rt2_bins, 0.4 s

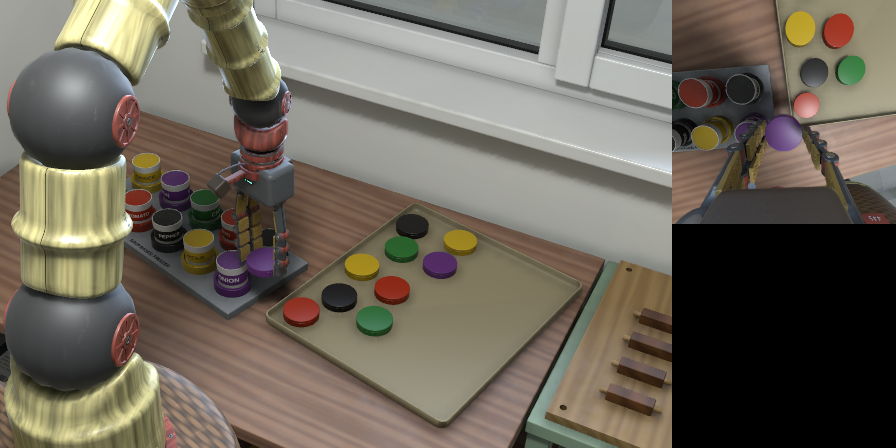R 492 237 113, -1 -1 -100, 0 -100 1, 57. Base. Camera -318 -706 1117, 57 56 -60, 71 -70 2

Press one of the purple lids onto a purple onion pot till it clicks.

0 120 171 124 128 128 128 157 128 128 128
